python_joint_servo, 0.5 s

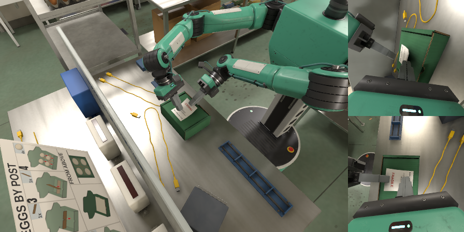R joints 90 21 -79 61 -67 89 -68, 715 -64 109, -18 47 -86, 94 33 -2, 0. L joints 109 2 -115 101 -134 83 26, 648 -68 91, 86 10 -51, -51 -6 -86, 0. Torso joints 553. Base. Camera 967 360 726, -28 -52 -81, -87 49 -2
right.servo_j([1.564, 0.370, -1.376, 1.061, -1.176, 1.554, -1.182])
right.gripper.move(0.000)
left.servo_j([1.907, 0.040, -2.003, 1.766, -2.331, 1.447, 0.455])
left.gripper.move(0.000)
torso.move(0.553)
base.move(0.000, 0.000, 0.000)

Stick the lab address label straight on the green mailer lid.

right.servo_j([1.545, 0.373, -1.394, 1.068, -1.178, 1.524, -1.192])
right.gripper.move(0.004)
left.servo_j([1.910, 0.041, -2.000, 1.766, -2.327, 1.447, 0.453])
left.gripper.move(0.002)
torso.move(0.551)
